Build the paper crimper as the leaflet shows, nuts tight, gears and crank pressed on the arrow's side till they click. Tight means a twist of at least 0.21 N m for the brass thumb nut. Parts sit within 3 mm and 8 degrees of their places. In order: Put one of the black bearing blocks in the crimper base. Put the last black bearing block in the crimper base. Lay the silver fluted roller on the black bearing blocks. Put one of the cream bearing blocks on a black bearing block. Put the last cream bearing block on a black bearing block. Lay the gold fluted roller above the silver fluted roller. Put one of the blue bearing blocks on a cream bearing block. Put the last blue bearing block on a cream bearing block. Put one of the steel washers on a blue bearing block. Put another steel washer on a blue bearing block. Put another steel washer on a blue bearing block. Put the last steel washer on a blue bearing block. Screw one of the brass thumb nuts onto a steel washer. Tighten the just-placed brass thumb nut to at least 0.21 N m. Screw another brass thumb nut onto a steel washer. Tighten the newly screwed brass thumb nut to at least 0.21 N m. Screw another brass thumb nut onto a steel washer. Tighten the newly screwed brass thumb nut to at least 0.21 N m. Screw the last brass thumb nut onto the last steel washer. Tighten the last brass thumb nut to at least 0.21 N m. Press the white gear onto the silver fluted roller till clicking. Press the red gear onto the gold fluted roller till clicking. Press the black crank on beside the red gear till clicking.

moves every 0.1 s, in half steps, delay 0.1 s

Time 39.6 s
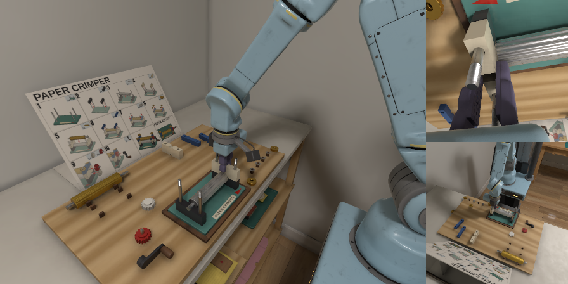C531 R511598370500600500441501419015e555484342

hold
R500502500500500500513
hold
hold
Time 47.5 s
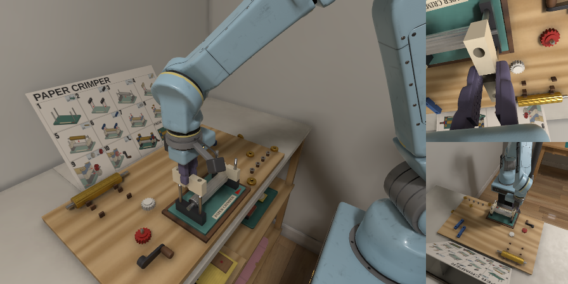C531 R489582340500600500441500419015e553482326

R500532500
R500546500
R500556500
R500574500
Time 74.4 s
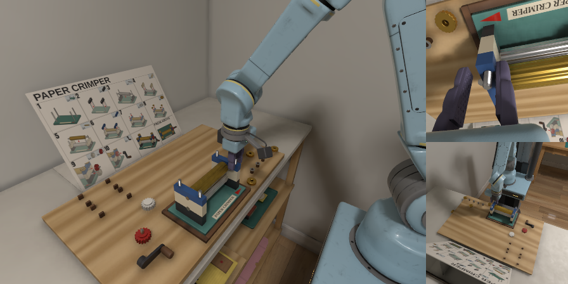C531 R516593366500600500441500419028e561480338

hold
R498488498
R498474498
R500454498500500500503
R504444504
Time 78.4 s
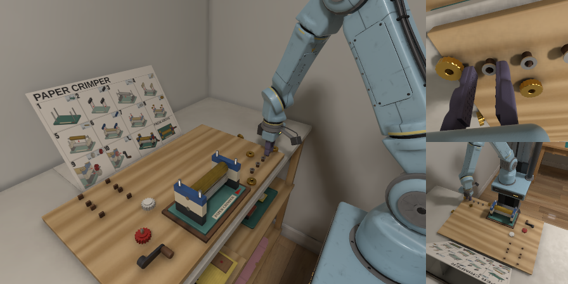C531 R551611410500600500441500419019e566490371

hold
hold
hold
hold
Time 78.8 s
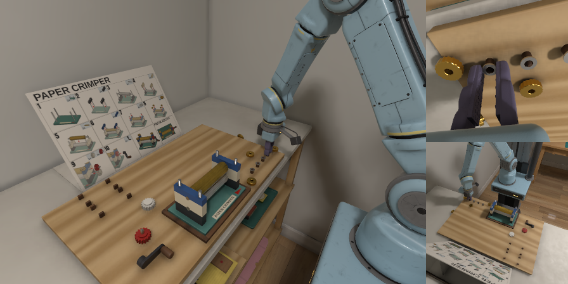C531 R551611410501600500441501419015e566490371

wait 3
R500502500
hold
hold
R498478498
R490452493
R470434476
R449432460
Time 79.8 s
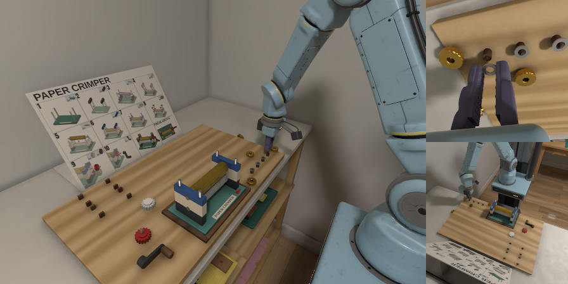C531 R550605409500600500441501419015e567488367

R432440447
R420452440
R417464437
R417466435
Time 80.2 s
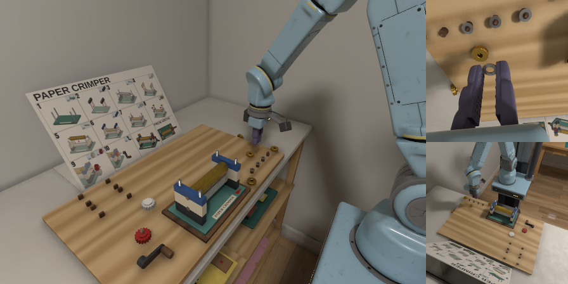C531 R534593397501600501441501419015e566482353

R417466435
R417466435
R417468435
R421472438
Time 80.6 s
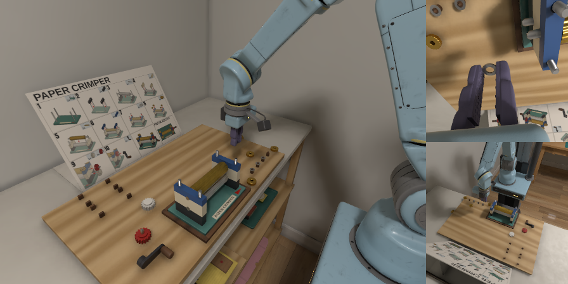C531 R517585383501600501441501419015e563480344

R439488453
R462504471
R483508489
hold
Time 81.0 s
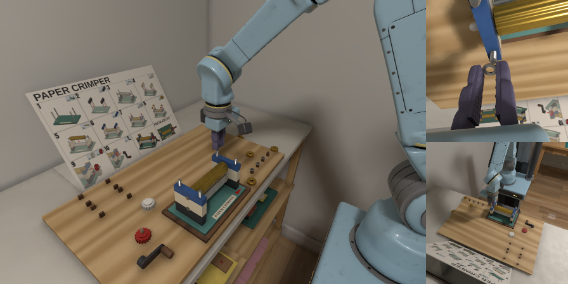C531 R505583374501600500441501419015e558481339

hold
R502500500
hold
R500508500500498502500
R500516500
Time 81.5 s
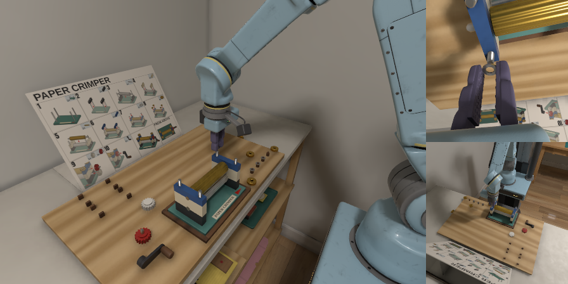C531 R505584374500600500441500419015e558481339

R500518500
R500516500
R500518500
R500522500e484508499
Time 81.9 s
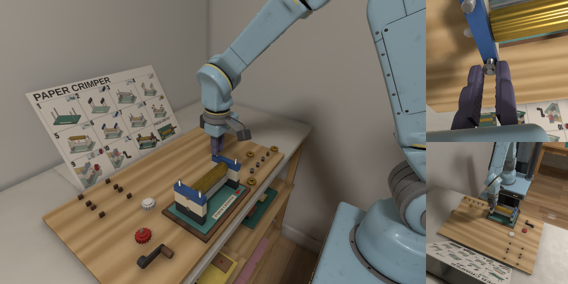C531 R505588374500600500442500419015e556482340

hold
R500504500
hold
hold
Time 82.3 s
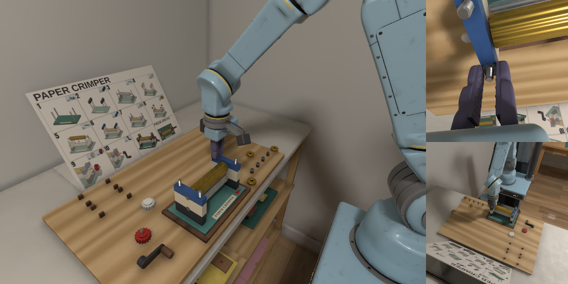C531 R505590374500600500442500419015e554483340

R500500500500500500513
hold
hold
hold
hold
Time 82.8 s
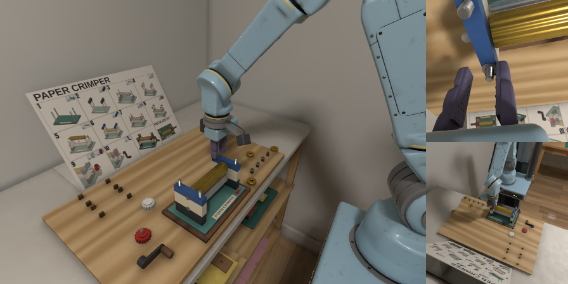C531 R505590374500600500442500419028e554483340

hold
R498488498
R498472496
R502446500500500500503
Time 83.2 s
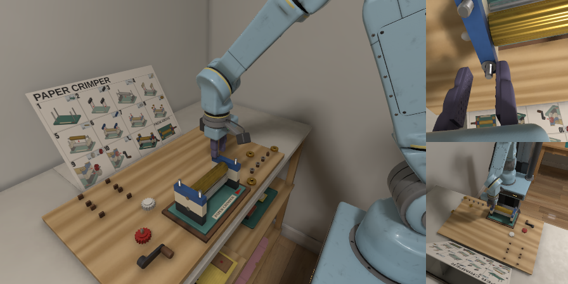C531 R505588374500600500442500419028e555483340

R510430507
R535442519
R560474533
R571514542
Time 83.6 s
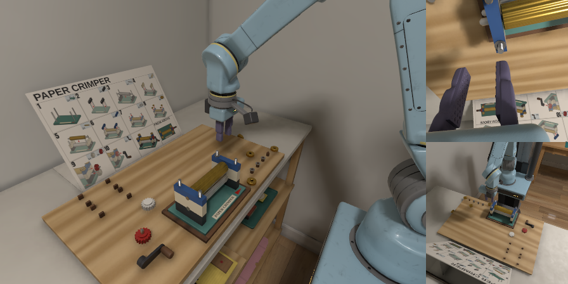C531 R510576377499600500442500419031e563479337

R569546539
R567560537
R569562539
R571562540
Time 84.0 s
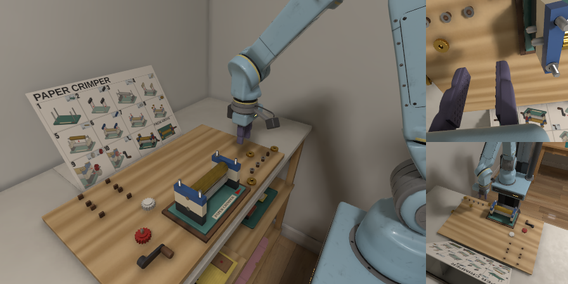C531 R525586385500600500442500419031e566478342

R569564537
R567560537
R564556535
R550544528500502500500
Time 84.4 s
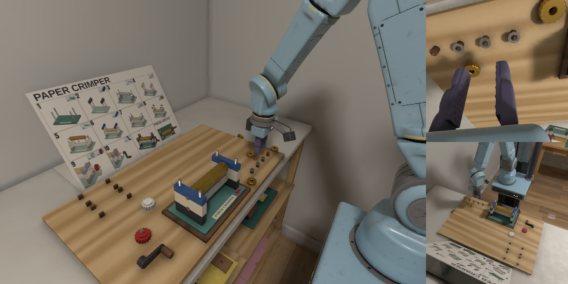C531 R540599393500600500442500419031e566481352

R533530519
R515514509
hold
R500500498
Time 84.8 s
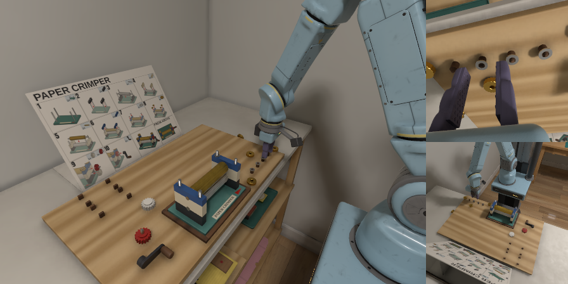C531 R546605397499600500441499419031e566484359

hold
R500502502
R497508514
R494516524
R494524522
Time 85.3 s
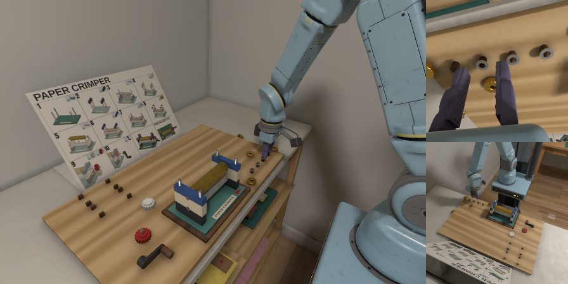C531 R546605398500600500441500419031e565485360

R497528516
R501524510
R504514506
R502506502
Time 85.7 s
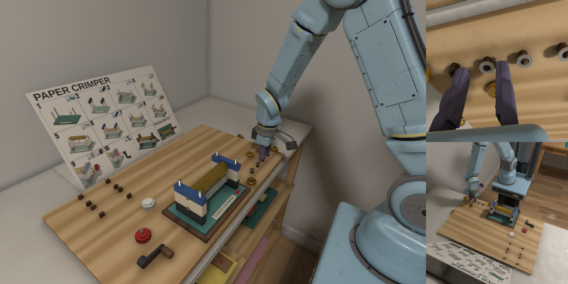C531 R545611401500600500441500419031e563489366

hold
hold
R500500500500500498469
hold
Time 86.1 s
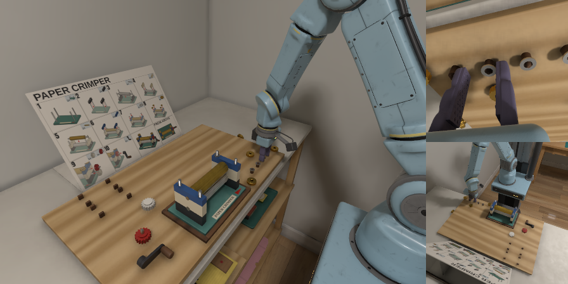C531 R545612402500600500441500419031e563489366

hold
hold
hold
hold
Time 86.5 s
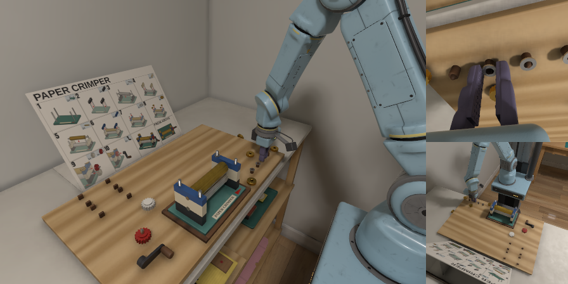C531 R545612402500600500441500419015e562489366

hold
hold
R495478492
R485456481
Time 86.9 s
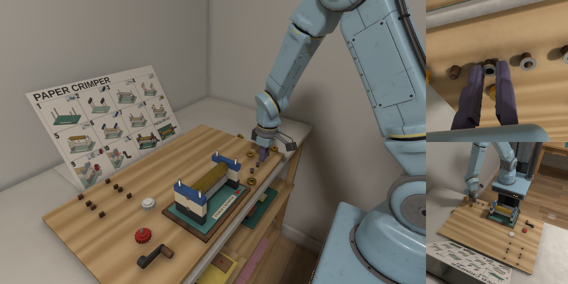C531 R545611402501600500441500419015e562489366

R467442457
R452438440
R445438428
R444438425
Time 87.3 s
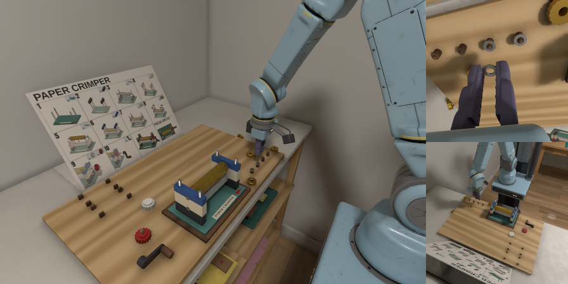C531 R537599392500600500441500419015e564483354

R442438425
R444440425
R442446425
R443456427
